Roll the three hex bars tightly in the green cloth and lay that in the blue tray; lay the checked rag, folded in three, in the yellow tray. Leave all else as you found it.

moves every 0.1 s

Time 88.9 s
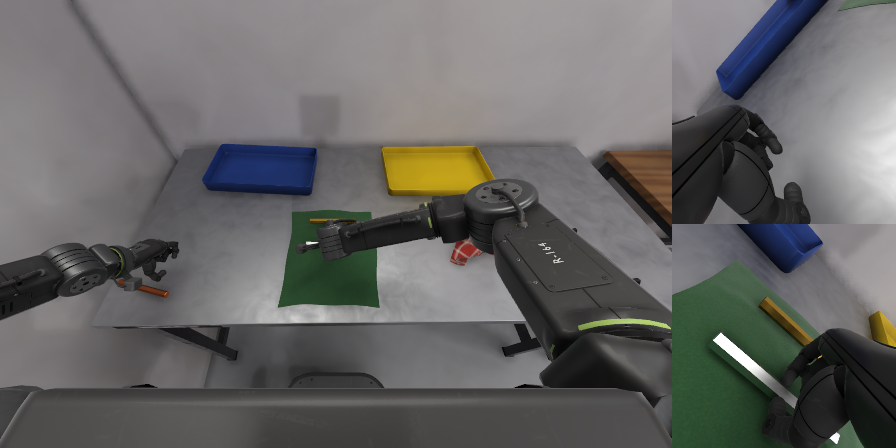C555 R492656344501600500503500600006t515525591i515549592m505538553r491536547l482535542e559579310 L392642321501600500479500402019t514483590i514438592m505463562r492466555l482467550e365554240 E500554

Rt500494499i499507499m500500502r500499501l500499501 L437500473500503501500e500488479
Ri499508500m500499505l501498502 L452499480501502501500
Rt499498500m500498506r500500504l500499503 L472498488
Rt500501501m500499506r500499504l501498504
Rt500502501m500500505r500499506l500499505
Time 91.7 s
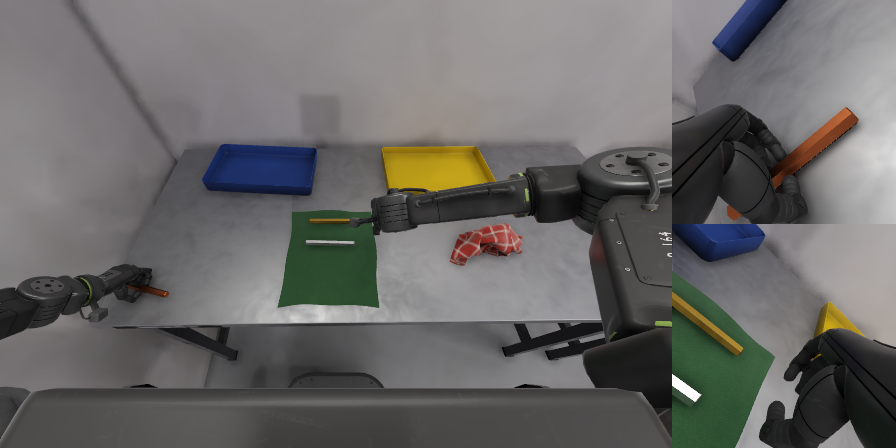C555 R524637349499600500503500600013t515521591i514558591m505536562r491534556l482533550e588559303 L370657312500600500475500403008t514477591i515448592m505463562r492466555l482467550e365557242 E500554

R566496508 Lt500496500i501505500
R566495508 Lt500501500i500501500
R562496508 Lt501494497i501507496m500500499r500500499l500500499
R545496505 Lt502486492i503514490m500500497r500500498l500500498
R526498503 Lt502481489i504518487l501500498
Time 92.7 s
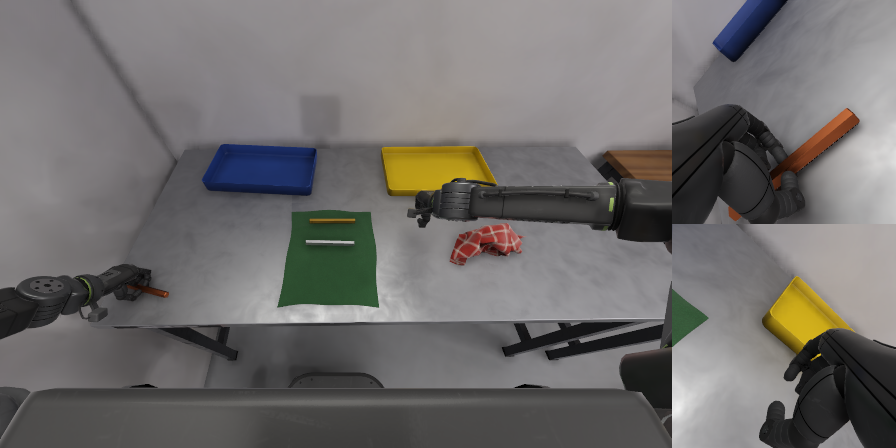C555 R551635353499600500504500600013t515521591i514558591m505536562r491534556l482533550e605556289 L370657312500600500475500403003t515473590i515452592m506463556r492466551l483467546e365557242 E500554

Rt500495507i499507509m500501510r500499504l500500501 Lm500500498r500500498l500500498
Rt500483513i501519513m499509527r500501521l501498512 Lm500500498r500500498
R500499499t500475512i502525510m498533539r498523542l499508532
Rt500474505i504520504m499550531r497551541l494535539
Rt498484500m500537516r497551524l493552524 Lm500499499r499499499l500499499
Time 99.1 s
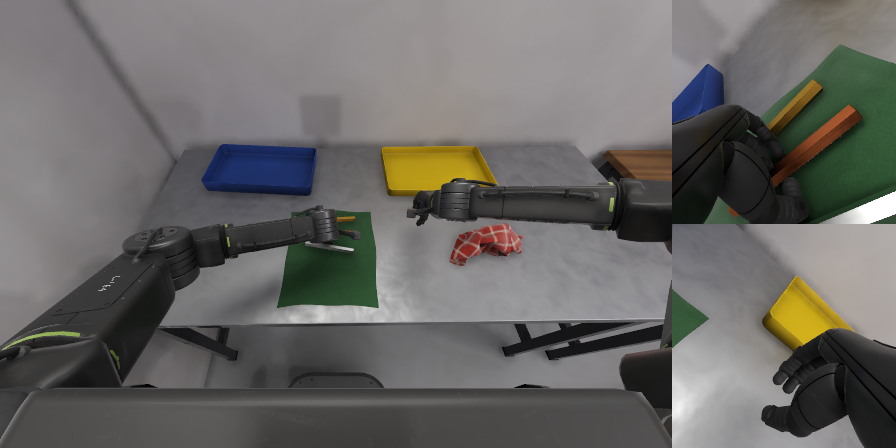C555 R550635352499600500504500600021t512523605i518556605m503556606r489557603l476558592e604556289 L491657354500600500497500400013t514479590i514443592m506464562r492466555l482467550e423595300 E500554

L498485490500504500500
L497473479500509500500e479487501
R499499498 L495477468500513500500e472488497
L493492462500515500500e473495492
L495510470500512499500e482502491
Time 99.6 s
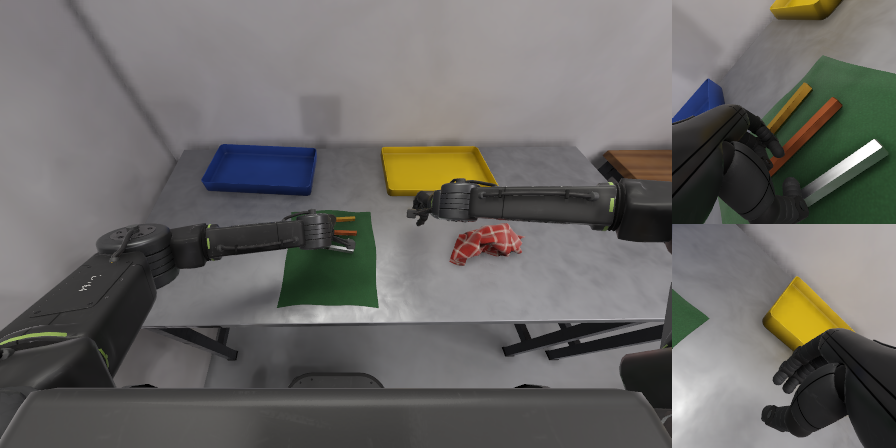C555 R550635352499600500504500600021t512523605i518556605m503556606r489557603l476558592e604556289 L490651345500600500483500401013t514479590i514443592m506464562r492466555l482467550e415592299 E500554

L496520481
L498518492
hold
hold
Lt500497500i500503500
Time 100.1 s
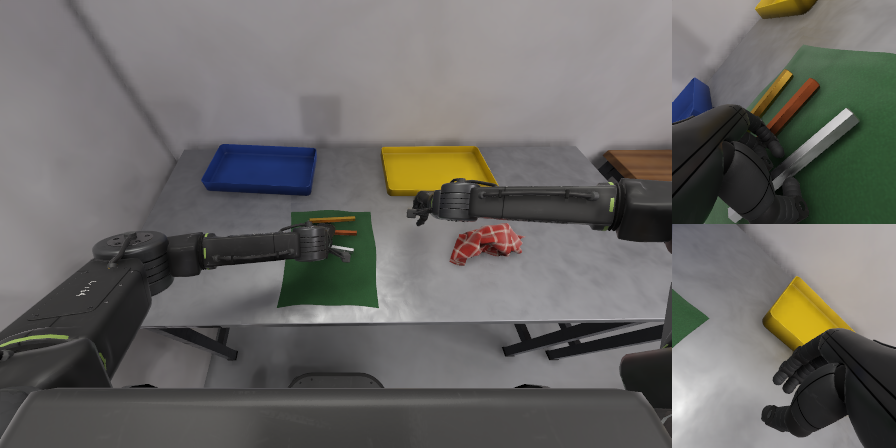C555 R550635352499600500504500600021t512523605i518556605m503556606r489557603l476558592e604556289 L489657342500600500479500402013t514479590i514443592m506464562r492466555l482467550e413594297 E500554

Lt500495500i500505500
Li500505500
Li501505500
Lt500498500i501505500
Lt500503500
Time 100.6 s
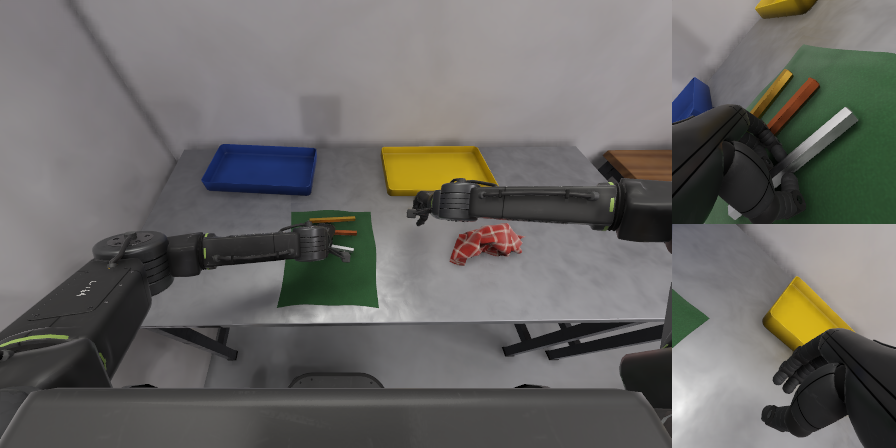C555 R550635352499600500504500600021t512523605i518556605m503556606r489557603l476558592e604556289 L489657342500600500479500402005t514474591i515449592m506464562r492466555l482467550e413594297 E500554

Lt501496497i501507496m500500499r500500499l500500499
Lt502487493i503512491m500500497r500500497l500500498
Lt502480489i503516488
Lt502482491i503514490m500500497l500500498
Lt502481490i503517490m500500497r500500498l501500498
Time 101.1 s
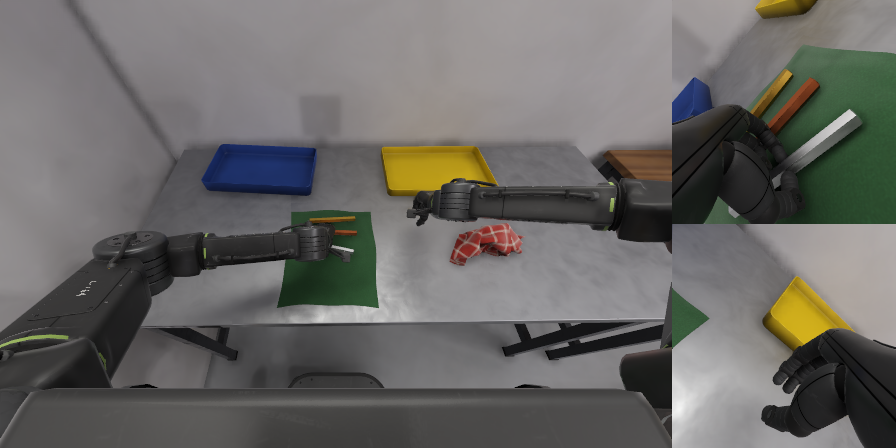C555 R550635352499600500504500600021t512523605i518556605m503556606r489557603l476558592e604556289 L489657342500600500479500402003t515474590i516451591m506464559r492466553l482467548e413594297 E500554

Li503517489r500500498
Lm500500497r500500498l501500498
Lr500500498l500500498
hold
L501499499500498501500m500500498r500500498l500500498
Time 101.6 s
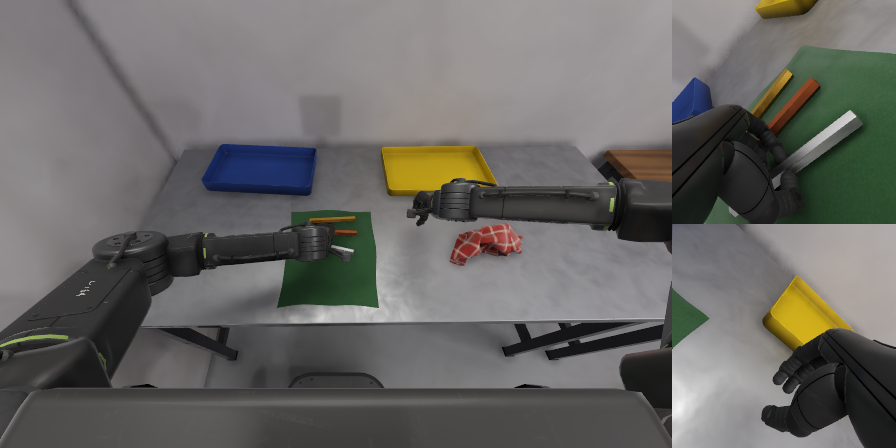C555 R550635352499600500504500600021t512523605i518556605m503556606r489557603l476558592e604556289 L489656342500600500479500402003t515473590i516451592m506464555r492466550l482467545e413594297 E500554

L503498500500493501500
L504498501500488501500
L505499502500485500500m500499499r500499499l500499499
L504500500500487500500t501490495i501510495
Lt500501500i500501500m500500501r500500501l500500501
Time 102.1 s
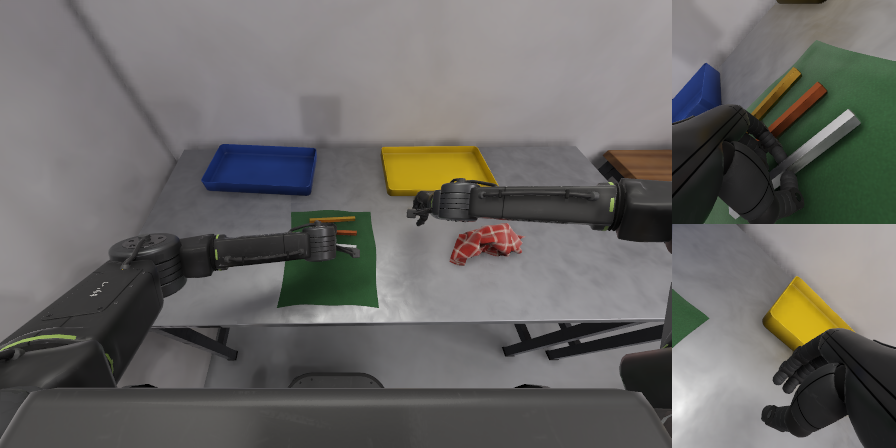C555 R550635352499600500504500600021t512523605i518556605m503556606r489557603l476558592e604556289 L491656342500600500494500400004t514473590i515451592m506463553r492465548l482466543e417596297 E500554

R499499499 L500500498i500499500m500501501r500501501l500501501
Lt500502500i500498500
Lt500502500i500498500
Lt500503500i500497500
Lt500505500i500492499m500500503r500500502l500500501
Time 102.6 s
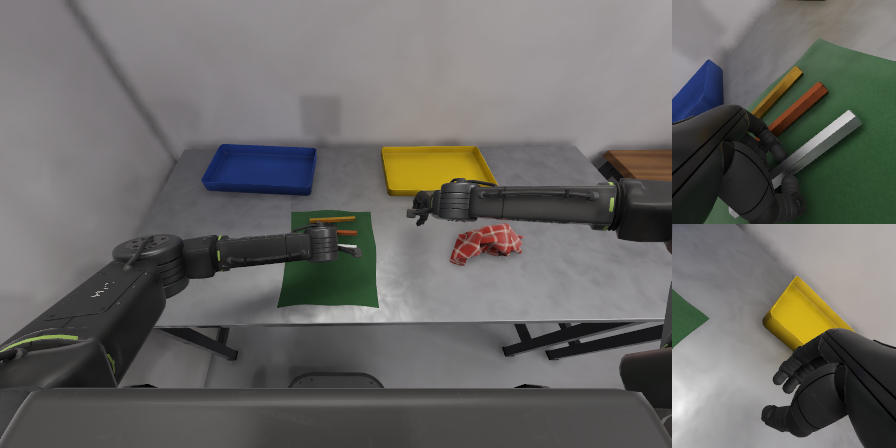C555 R550635352499600500504500600021t512523605i518556605m503556606r489557603l476558592e604556289 L491656342500600500496500400007t514476590i515448592m506464554r492466549l482467544e418596297 E500554

Lt500503500i499494499m500500505r500500503
Lt500501500i499496500m500500505r500501503l500500503
L499495499m500500505r500500502
L499482499r500500502
L500468499r500499503l501500503e496485509
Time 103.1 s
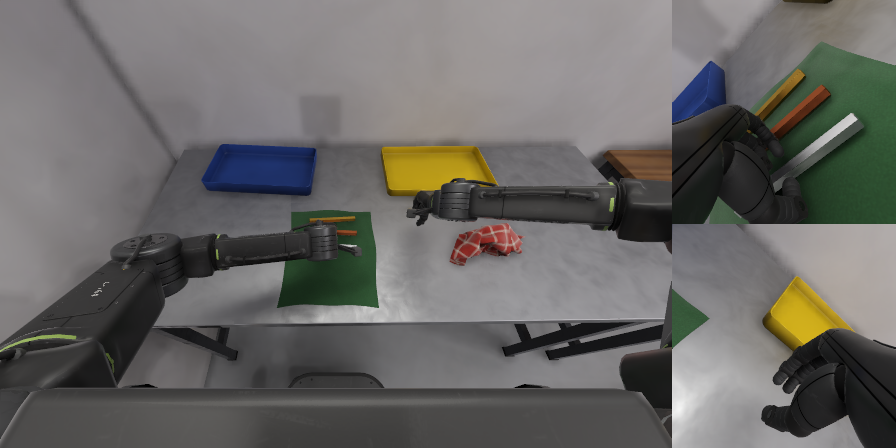C555 R550635352499600500504500600021t512523605i518556605m503556606r489557603l476558592e604556289 L491654342500600500496500400013t514479590i514442592m506464561r492467553l482467547e418596298 E500554

L500458499l501501502e495473516
L500459499l500500501e496467519
L499471499l500500501e497474514
Lm500500501
hold
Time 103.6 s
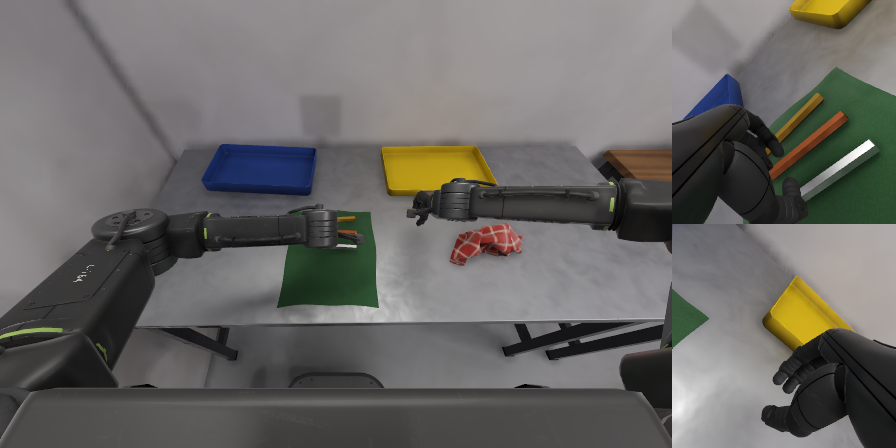C555 R550635352499600500504500600021t512523605i518556605m503556606r489557603l476558592e604556289 L491642342500600500496500400013t514479590i514442592m506464562r492466555l482467550e416586303 E500554

hold
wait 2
Lt500501502i500499503m500500501
Lt501507509i500491510m499499513r500501507l500500502
Lt501519514i501479513m498484532r499498525l501502514
Lt499525511i502476509m498458539r497470545l498488535
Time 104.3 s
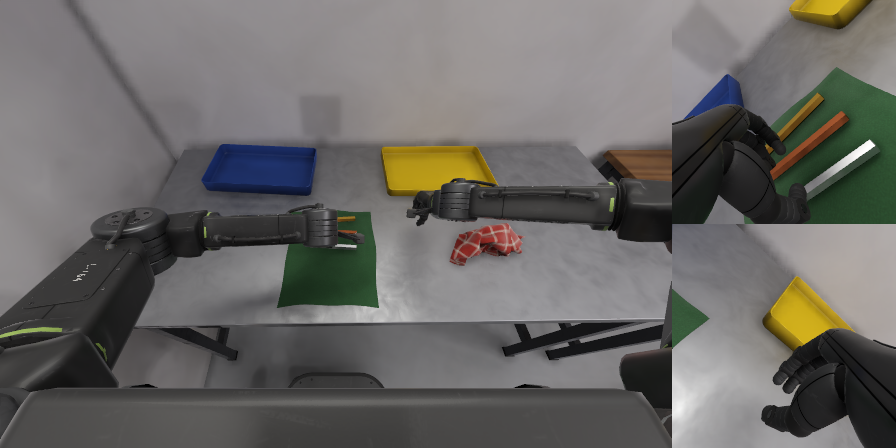C555 R550635352499600500504500600021t512523605i518556605m503556606r489557603l476558592e604556289 L491642342500600500496500400027t515486599i514431602m505462578r492468565l483469554e416586303 E500554

Lt499524504i504482503m499451528r495446538l494458537
Lt498514499m500468510r498448519l493448521
Lt499507499i502495499m500483501r501474503l495461502
L499499499m500492499r502489499l499480494
hold
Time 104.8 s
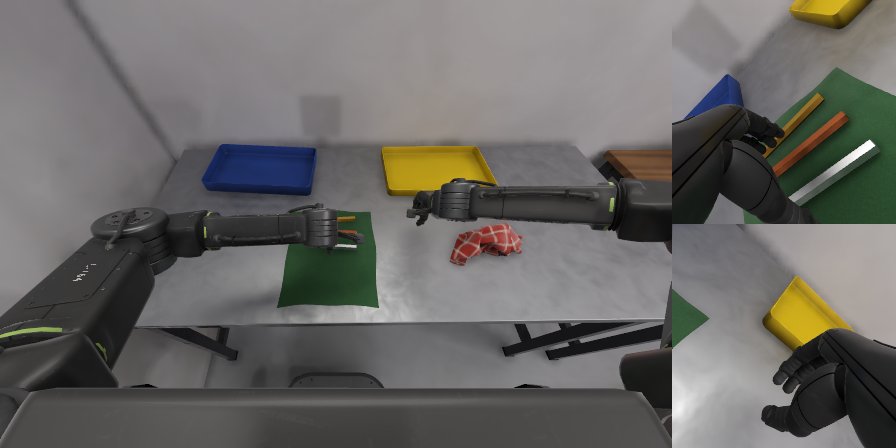C555 R550635352499600500504500600021t512523605i518556605m503556606r489557603l476558592e604556289 L491642342500600500496500400080t513510603i518412604m503413606r489413603l476417588e416586303 E500554

R496499501500499500500 L497498503t500492501i500504501m500504500r500501499l501513504
R482500509500496500500e485498516 L487496516500504500500t500486501i500510501m500511500r500509499l501508504e491482505
R466501519500493500500e473498527 L476494530500507500500t500485501i500512501m500512500r500510499l501507503e484474505
R453501526500490499500 L468493541500509500500t500487500i500511500m500512500r500511500l501505501e480473503
R448501529500489499500 L463492546500510499500t500487500i500511500m500512500r500512500l500512501e479482498
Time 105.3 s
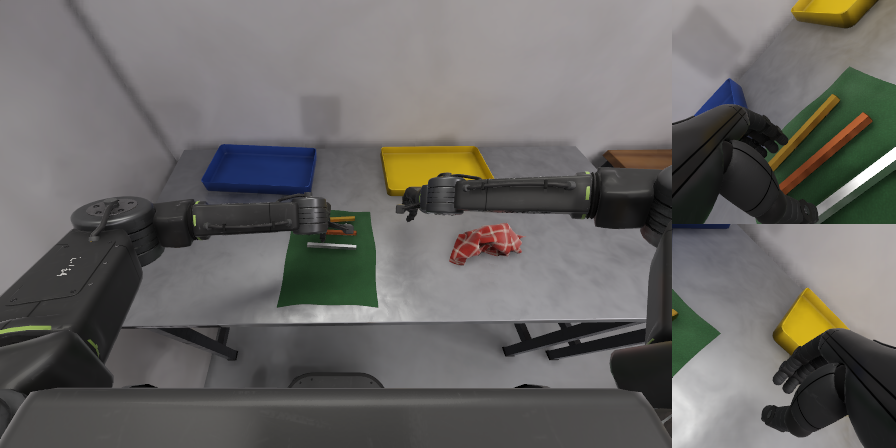C555 R542636357500600500497500600021t512523605i518556605m503556606r489557603l476558592e597555296 L485640350499600500490500400058t513495605i518424606m503424605r490422602l477424591e412580304 E500554

R447501529500489500500 L462491547500511499500t500486500i500511500m500512500r500512500l500513500
R447501529501489500500 L463490547501511499500t500487500i500511500m500512500r500512500l500511500
R448501529501489500500 L464490547501511500500t500491500i500511500m500512500r500512500l500504500
R451501526501489500500e454504523 L466491544501510500500t500498500i500503500m500501500r500507500l500502500
R465500519 L476493531t501486496i500509498m500504499r500506500l500503500
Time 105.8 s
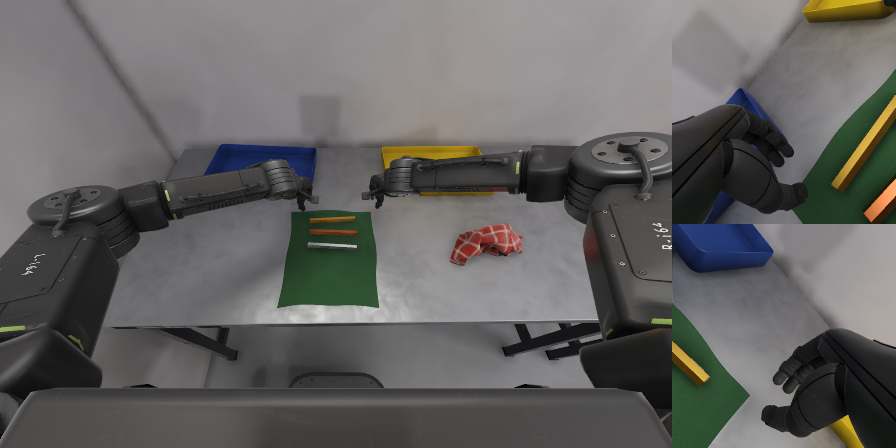C555 R522636369501600499482501598021t512523605i518556605m503556606r489557603l476558592e580557307 L472637369499600499475499403026t513479605i518440606m503441605r490440602l477439592e406574303 E500554

Lt500500499i500502500m500501500
L495497505t501489497i500508498m500506499
Lt499505502i500500501m500502501
Lt500495499i500504499m500502499
R500499499 Lt501486495i500509497m500504498
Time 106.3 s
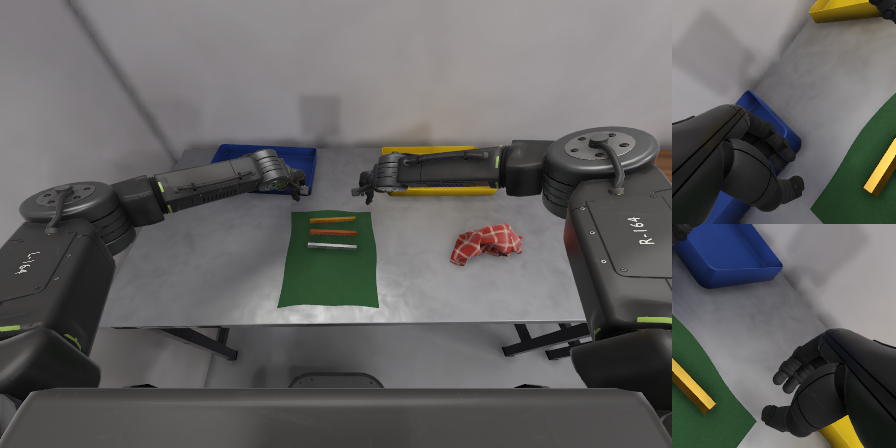C555 R517637372500600500479500598021t512523605i518556605m503556606r489557603l476558592e576557309 L468636373500600500472500404016t513473603i518445605m503444605r490443602l477442592e406573303 E500554

Lt500504501i500499500m500499500
Lm500499501
L501500498
L501500498
hold
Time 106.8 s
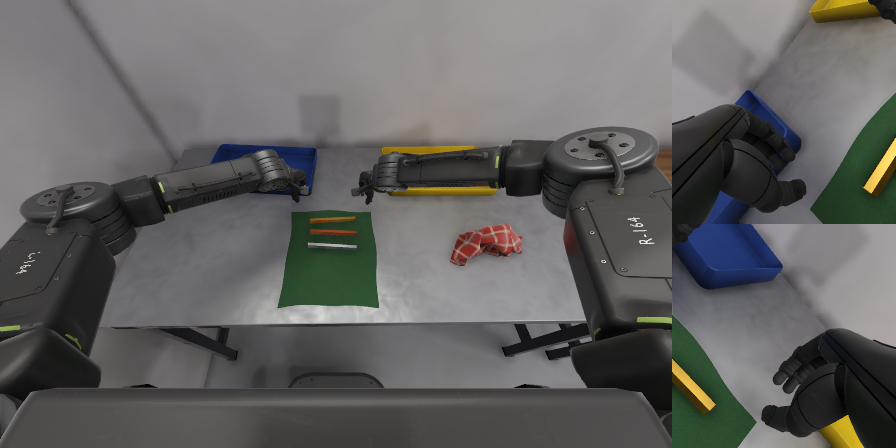C555 R517636372500600500479500598021t512523605i518556605m503556606r489557603l476558592e576557309 L468636373500600500473500404019t513476604i518445605m503444605r490443602l477442592e406573303 E500554

hold
R500502498 L500502498
R499516497 L499516496
R498531495 L498531493
R498539494 L497538493
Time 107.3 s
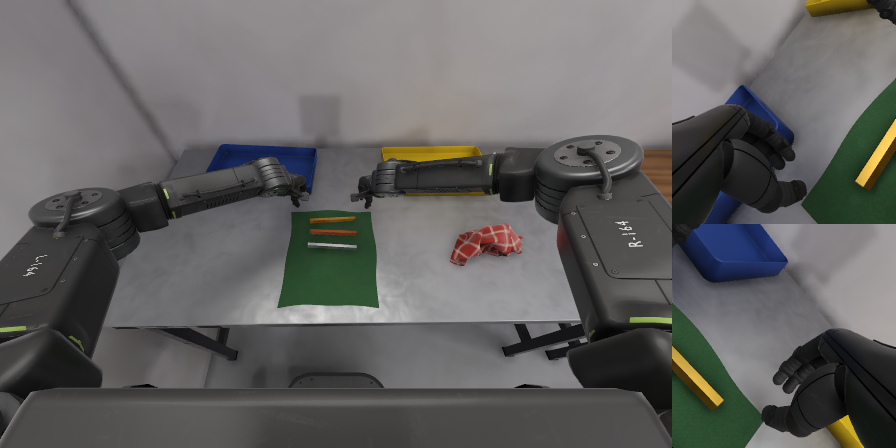C555 R516642371500600500479500598021t512523605i518556605m503556606r489557603l476558592e575560309 L468642372500600500473500404020t513477604i518444605m503444605r490443602l477442592e406575303 E500554

R498538494 L497538494
R499532496 L498532495
R500525497e491516500 L499526497
R500516498 L500516497
hold
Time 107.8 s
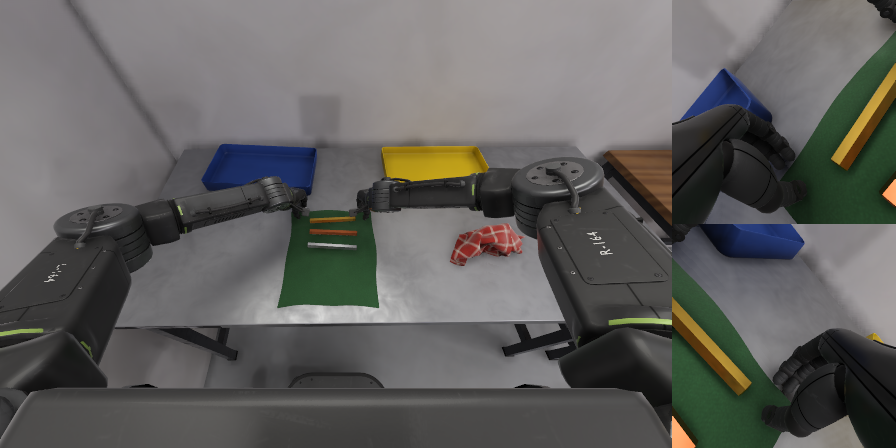C555 R516654370500600500479500598021t512523605i518556605m503556606r489557603l476558592e572568309 L467654371500600500473500404020t513477604i518444605m503444605r490443602l477442592e409582301 E500554

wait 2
Lt500501500
Rt501500500
L500501499
R501501499
R501502499t501505500i500495500m500494500r500494500l500494500 L500501499t500496500i500504500m500505500r500505500l500505500
L500502499
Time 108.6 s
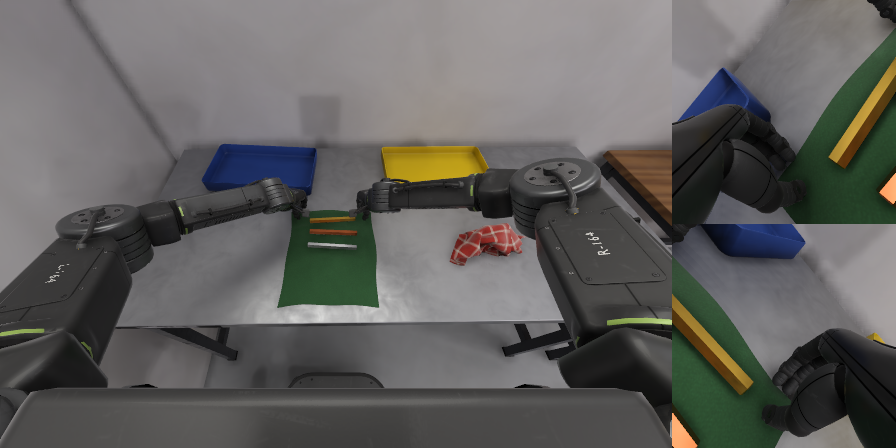C555 R516654371500600500479500598017t512524605i518554605m503553606r489554603l476555592e572569309 L467654372500600500473500404016t513476604i518446605m503447605r490446602l477444592e409582302 E500554

Rt500505500i500495500m500494500r500494500l501494500 Li500504500m500505500r500505500l500505500
R500503499t500505500i500494500m500494500r500494499l501494500 Lt500496500i500504500m500505500r500505500l500506500
Ri500495500m500494500r500494500l500494500 Li500504500m500505500r500505500l500506500
Rt500505500i500494500m500494500r500494500l500494500 Lt500496500i500504500m500505500r500505500l500506500
Rt500505500i500494500m500494500r500495500l500494500 Lt500496500i500505500m500505500r500505500l500506500
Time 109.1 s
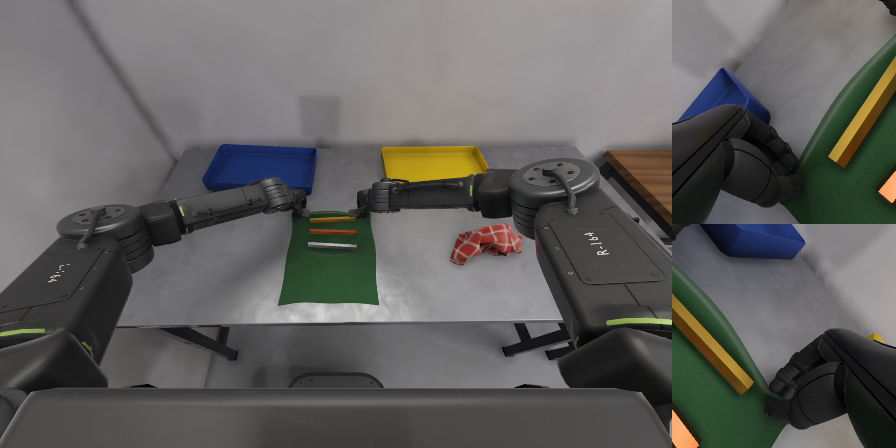C555 R516654371500600500479500598005t512529605i518547606m503546606r489546603l477547592e571569310 L467654372500600500473500404006t513471604i518451605m503453605r490453602l476452592e409582302 E500554

Rt500506499i500494499m500494499r500494500l500494500 L500503500t500496500i500505500m500505500r500505500l500506500
Rt500507499i500493498m500494499r500494500l500495500 Lt500496500i500505500m500505500r500505500l501506500
R501502500t501507498i500495498m500498499 L500502500t500496500i500505500m500505500r500505500
Rt501512496i499493497m500497498 Lt500495500i500505499m500505500r500505500
R501503500t502518493i498490496m501496497 Lt500497499i500506498
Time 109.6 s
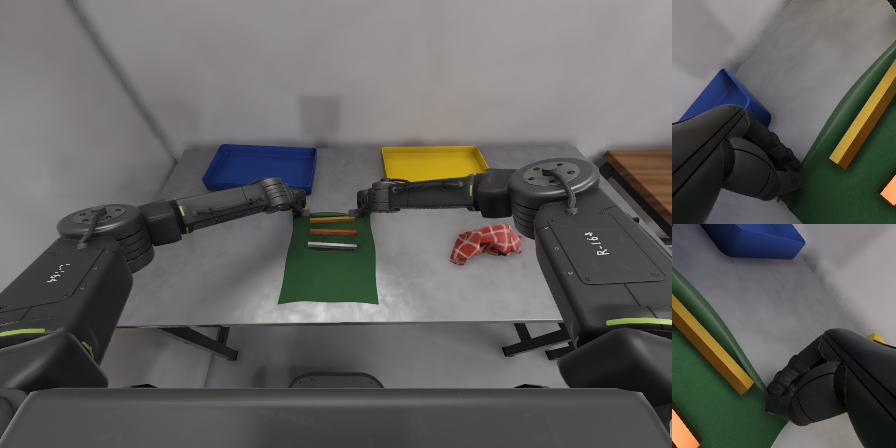C555 R516654371500600500479500598000t512531605i518543606m503541606r489538603l476540592e571569310 L467654372500600500473500404000t513469605i518457606m503460606r490461603l477460592e409582302 E500554

Rt502518493i499489496 Lt500492497i499505498m500503498
Lt501485495i499508497m501504497
Lt501481493i498510496m501505497
L500502499
Ri497491496m500494497
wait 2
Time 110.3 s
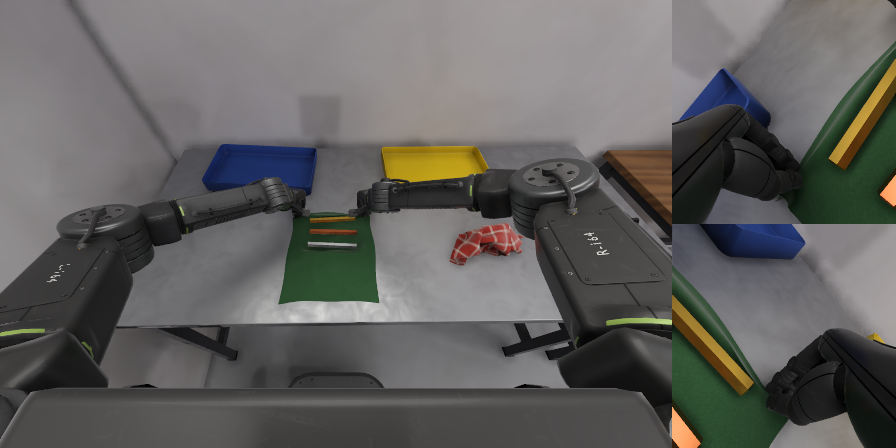C555 R516654371500600500479500598000t513533604i519542606m504542606r489538603l476540592e571569309 L467654372500600500473500404000t513468605i517457606m504460606r490462602l477460592e409582302 E500554

R501491492 L499491494
R501480485 L499480487500501500500
R500472477 L499472479
R500470469 L499471471
R499476461e519486494 L499476463
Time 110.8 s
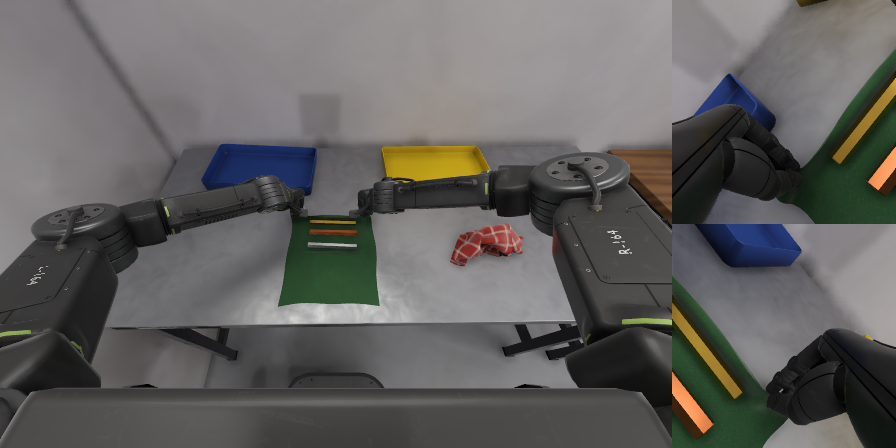C555 R516647364500600500479500598000t513534604i519543606m504542606r489538603l476540592e577565307 L467647366500600500472500404000t513468605i517457606m504461606r490462602l477460592e403580299 E500554

R499484456e518491493 L499484457
R499494454e515497493 L498493455
R499500455 L498501455
R499506456 L498506456
R499509458 L499510458
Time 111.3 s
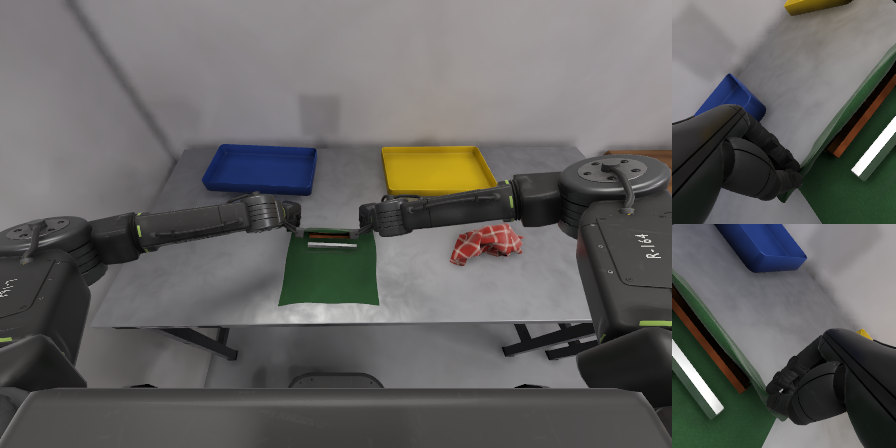C555 R515644347500600501479499598000t513534604i519543606m504542606r489538603l476540592e584564304 L466645349500600500472500404000t513468605i517457606m504461606r490462602l477460592e395580293 E500554

R500513461 L499513461e490507487
R500515466 L499515466
R499518471 L500517471
R499518477e500513497 L500518477
R500513484e498508499 L500513484
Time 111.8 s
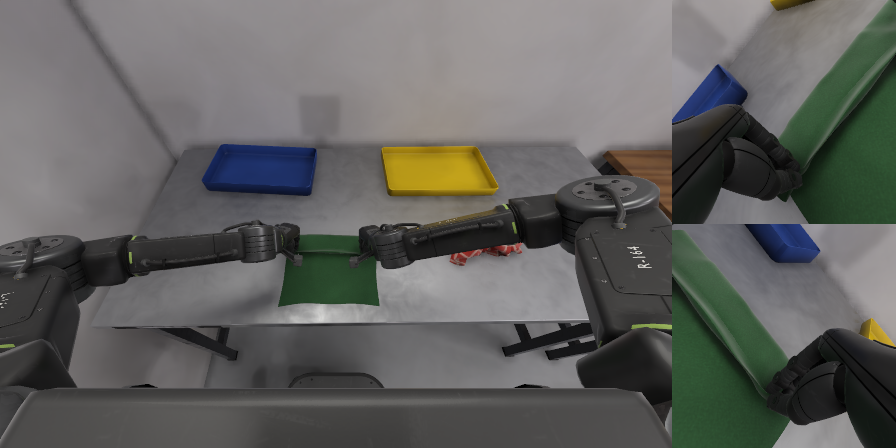C555 R515651335500600500479500598000t513534604i519543606m504542606r489538603l476540592e586570302 L466651336500600500472500404000t513468605i517457606m504461606r490462602l477460592e392584288 E500554

hold
hold
hold
R500500499 L500500499
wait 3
R501500499
hold
hold
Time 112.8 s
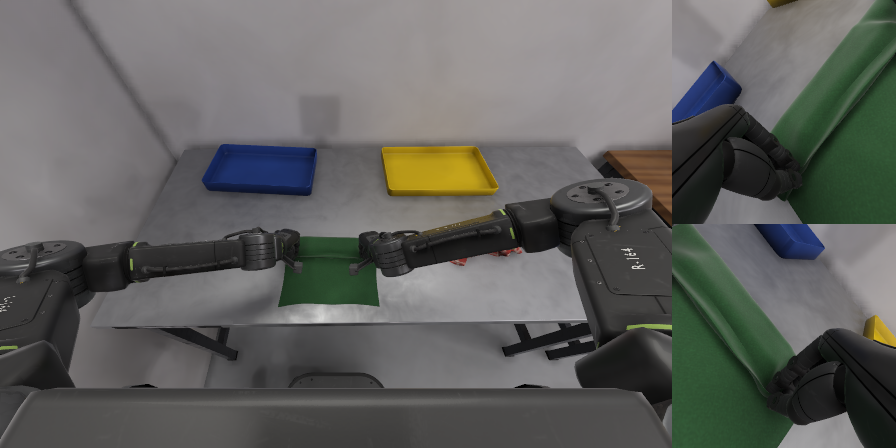C555 R515653333500600500479500598000t513534604i519543606m504542606r489538603l476540592e586571302 L466653334500600500472500404000t513468605i517457606m504461606r490462602l477460592e392585287 E500554

R501500499
hold
Rm500495497 Li500510496r500499500
Rt501508497i498497498m500500498r500505500l499504500 Lt501490496i501504498m499499499r499495500l499496500
Rt500496500i499508501m499508500r500513500l499511500 Lt500502499i501492501m499489501r499487500l498489501
Rt500489500i499510499m500513500r500515501l500515500 Lt500509500i500492499m500487500r500483500l499484500
Rt500487501i499512499m500512500r500509500l501513500 Lt500512500i500487499m500484500r500487500
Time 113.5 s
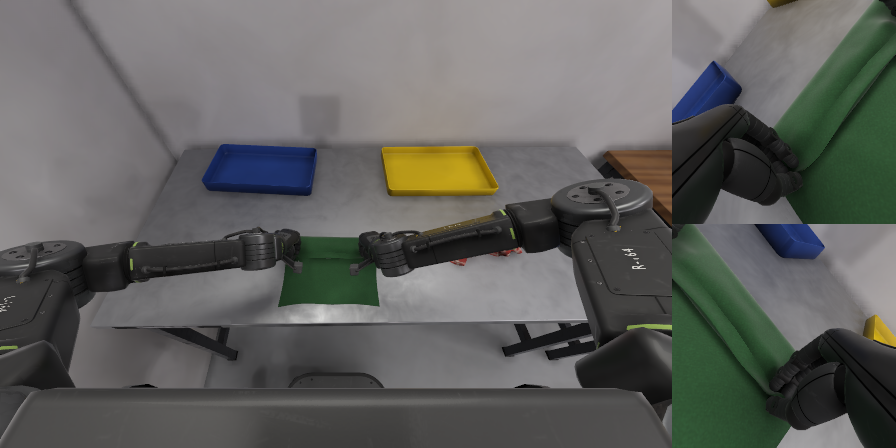C555 R515653333500600500479500598010t513528604i518550605m503552605r489551603l476552592e586571302 L466653334500600500472500404008t513472604i517451605m503450606r489448602l476447593e392585287 E500554

Rt500491501r500508499 Li500491499m500491499r501493500l501494499
Ri500504500m500503500l501504500 Lt500504500i500495500l501496499
Rt500499500 Lr500499500
R500496498r500501500 L500496499
R500481496499500500500 L500481496
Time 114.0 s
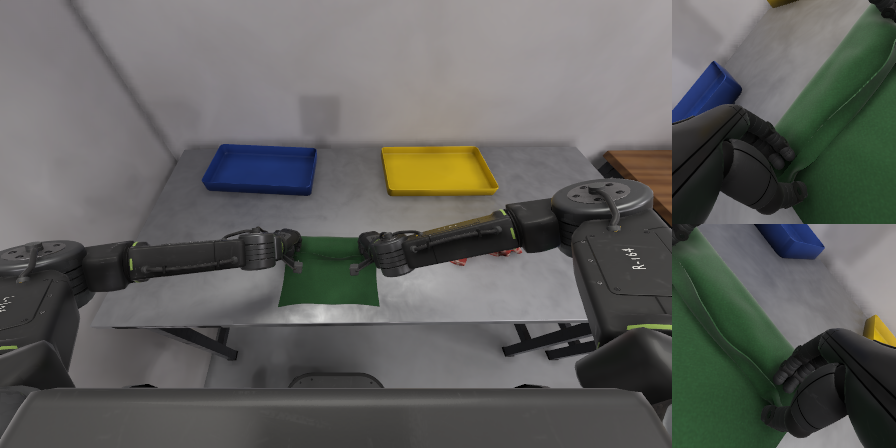C555 R515652332500600500479500598021t513522604i518556605m503557605r489557602l477558592e586571302 L466652334500600500472500404022t513478604i518444605m503443605r489444602l477442591e391585287 E500554

R500467490t500497500i500503500m500503500r500503500l500504500 L499467490499500500500t500503500i500497500m500497500r500496500l500496500
R499465476497500500500e509481499 L499465476498500500500
R499473461496500499500t500497500e506487499 L499473461496500501500
R498483450494500499500e504494499 L499483450494500502500
R498489445493500498500e500500500 L499489445493500502500
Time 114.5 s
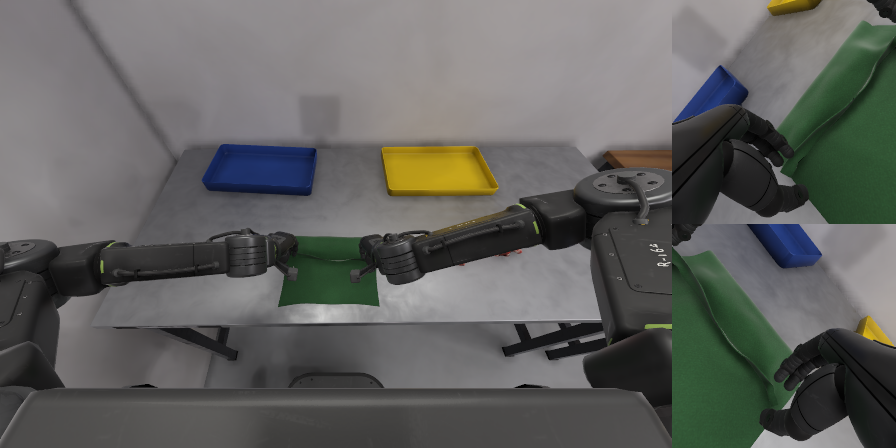C555 R514641320501600495479505598028t512519604i518559605m503560605r489560602l477561592e589566301 L465641322499600496472496404027t513481604i518441605m503441605r489440602l477438591e387581285 E500554

R498492444493500498500e499505500 L499492444493501502500
R498493447493500498500e498506501 L499493447493501502500
R499495462e497505501 L499495462
hold
R500499491
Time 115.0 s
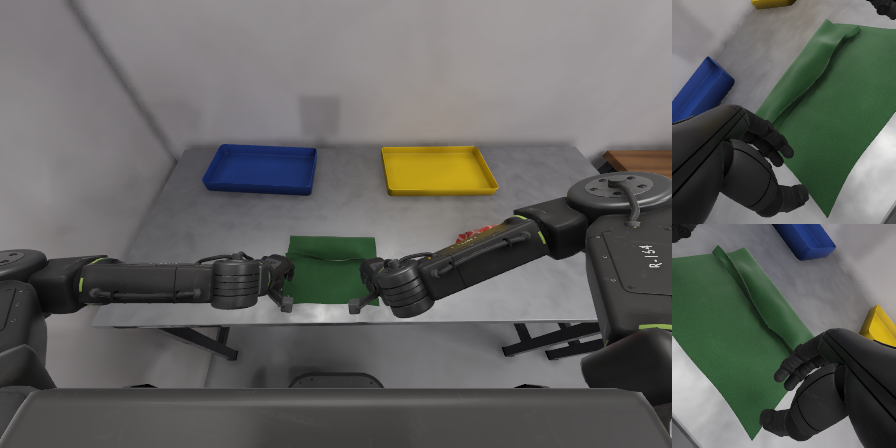C555 R514639305502599489479511597028t512519604i518559605m503560605r489560602l477562592e588568302 L465639307497599489471489405027t513481604i518441605m503440605r489440602l477438591e384581282 E500554

hold
hold
R500503499501500500500 L501503498501500500500
R501520501506500502500 L504519499506499498500
R502537503511500503500 L506537500511499497500e507522492
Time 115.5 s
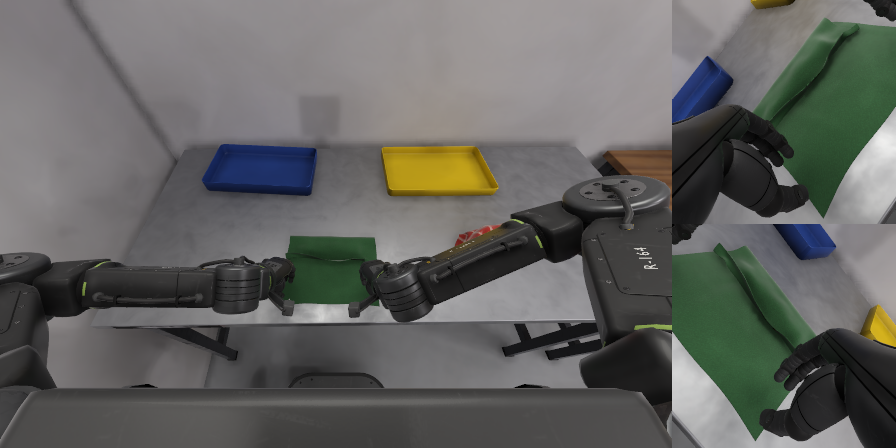C555 R514642305502600491479509597028t512519604i518559605m503560605r489560602l477562592e588569301 L465642306498600492472492404027t513481604i518441605m503440605r489440602l477438591e385582281 E500554

R502543502511500503500 L506543499510499497500e508523492
R502538501 L503538499507500498500
R501525499 L502524498
hold
L500505498
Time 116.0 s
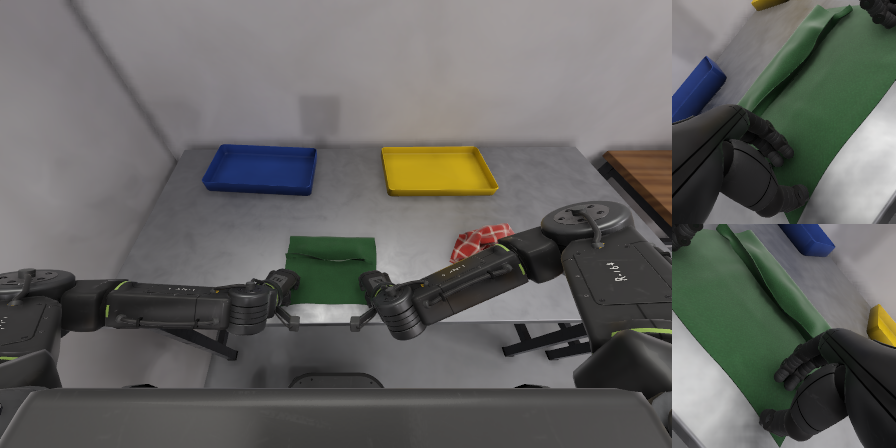C555 R514654306500600500479500598028t512519604i518559605m503559605r489560602l477562592e587579299 L467654307500600499472500404028t513481604i518441605m503440605r489440602l477438591e387589278 E500554

hold
hold
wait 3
Rt500503500i500498500m500498500r500498500l500499500 L500501499t500498500i500502500m500502500r500503500l500503500
R500502499t500505500i500496500m500495500r500496500l500496500 Lt500495500i500504500m500504500r500506500l500505500
Rt500505500r500496500 L500502499m500504500l500505500
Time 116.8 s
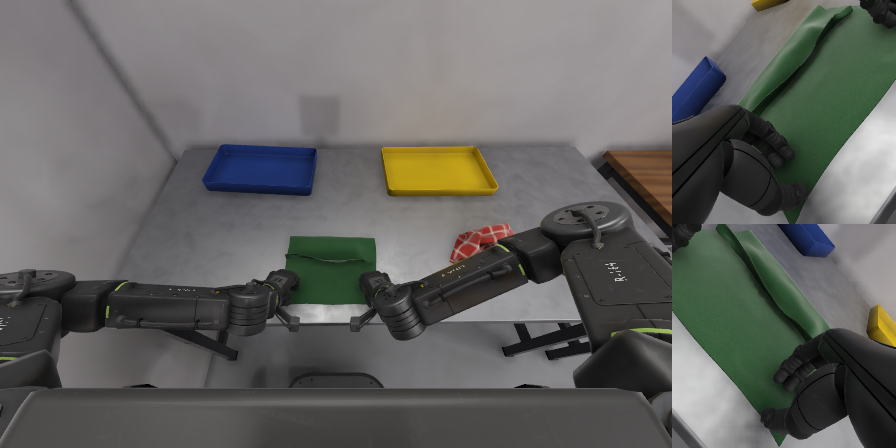C555 R514654306500600500479500598022t512522604i518557605m503557605r489557602l477559592e587579299 L467654307500600500472500404023t513478604i518443605m503443605r489444602l477441591e387589279 E500554

Rt500505500i500496500m500495500r500496500l500496500 Li500504500m500504500r500506500l500505500
R501501500t501504500i500496500m500495500r500496500l500495500 Lt500497500i500504500m500505500r500506500l500505500
Rt501504500i500496500r500496500l500494499 Lt500497500i500504500r500506500l500505500
R501502500t501504500i500496500m500495500r500496500l500494499 L500501500t500497500i500505500m500505500r500506500l500505500
R501502499t500504500i500495500m500495500r500496500l500494500 Lt500496500i500505500m500505500r500506500l500504500
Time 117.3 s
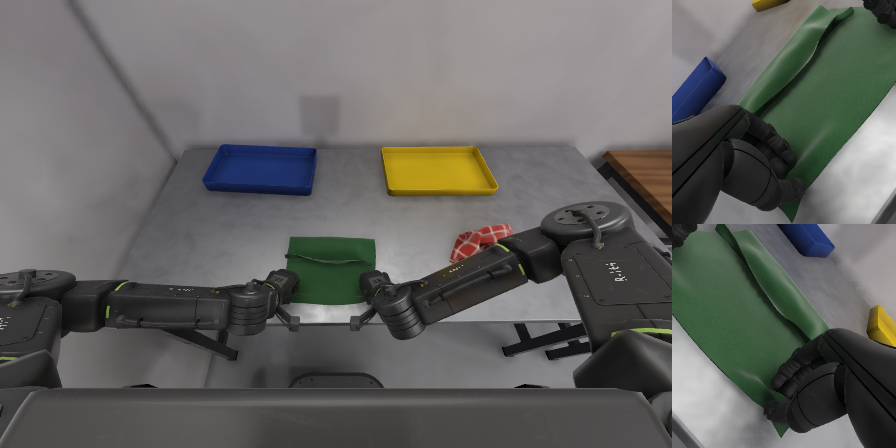C555 R514654306499600500479500598011t513528604i518552605m504550605r489551602l477551591e587579299 L467654307501600500472500404013t512474604i518448605m503449605r489453603l476449591e387589279 E500554

Rt500504500m500495500r500496500 L499502499t500496500i500505500m500505500r500506500l500505500
Rt500504500i500495500m500495500r500496500l500495500 L499502499t500496500i500506500m500505500r500506500l500505500
Rt500504500i500495500m500495500r500496500l500494500 Lt500496500i500506500m500505500r500506499l500505500
Rt500504500i500495500m500495500r500495500l500494500 Lt500496500i500507499m500505500l501505500
Rt500504500i500495500m500495500r500495500l501494500 Lt500495500i500508499m500505500l501505500
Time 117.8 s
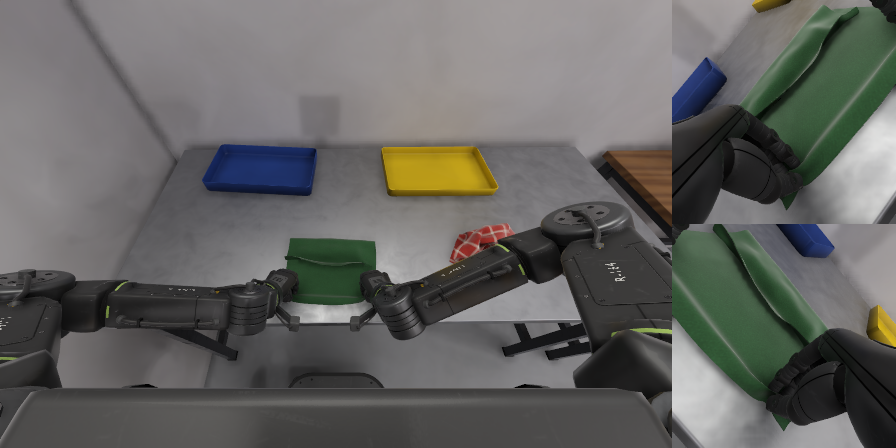C555 R514654306499600500479500598000t512532605i518545606m504544606r489545602l476543592e587579299 L467654307501600500472500404001t513469605i518454606m503457605r489461602l477456592e387589278 E500554

Rt500505500i500494499m500495500r500495500 Lt500495500i500507499m500506500l501505500
Rt500506500i500494499m500498500r500495500 Lt500495500i499507498m500505500l500503500
Ri499497499m500498499 L499502499t500493499m500502499
R501502498t501511496i499492497m500496498 Lt500492497m501503498
Rt502517493i498489496m500493497 L499502499t501485495i499509497m501505498
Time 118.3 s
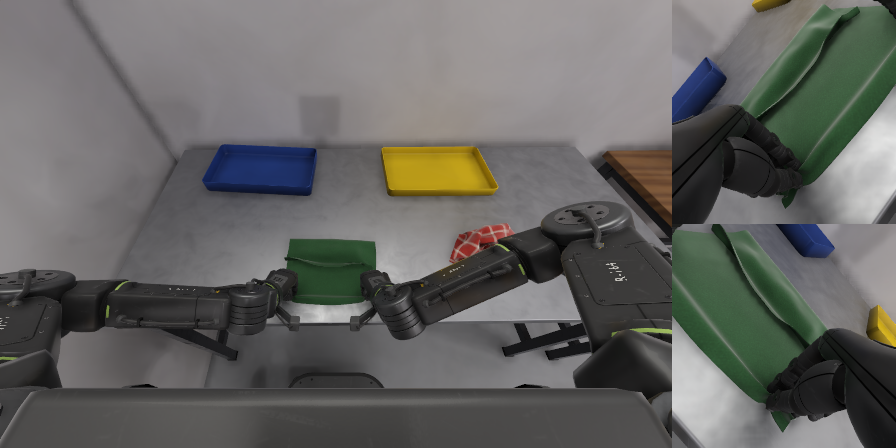C555 R514654306499600500479500598000t512533606i518543606m503543606r489539602l477540592e587579299 L467654307501600500472500404000t513468605i518456606m503458606r489461602l477460592e387589279 E500554

R501502499t502520492i498488495 Lt502481492i499512495m501507497
Rt502520492
Lt501481493
hold
hold
R502488509500500499500 L500487509500500501500
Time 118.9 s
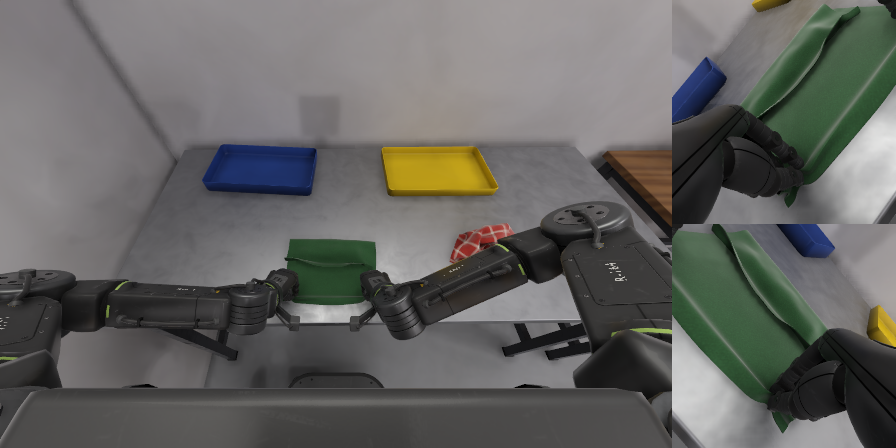C555 R514654306499600500479500598000t511533605i515544606m503542606r489539602l477540592e587579299 L467654307501600500472500404000t514467605i521457606m503460606r489461602l477460592e387589279 E500554

R502474519500499499500 L500473520m501506497
R502462530 L501462531
R501459535e507463507 L501460536
R501461539r500499500e505462507 L501462540
R501465543 L501465543
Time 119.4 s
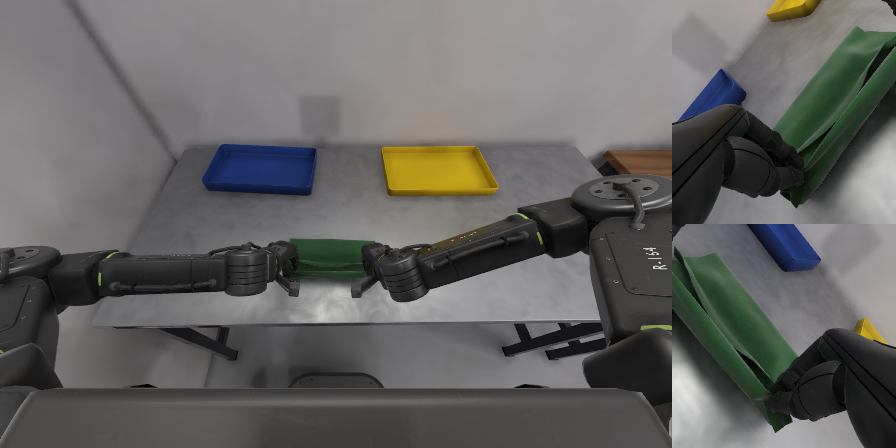C555 R514640319500600500478500598000t511534605i515544606m503542606r489538602l477540592e589568300 L467640320500600500472499404000t515467605i522457606m504460606r489461602l477460592e387582283 E500554

R501474548 L501473547
R502483551 L502482551e511485520
R502492553 L502492553e515489521
R502500554 L502500554
R502510553e485500509 L501511552
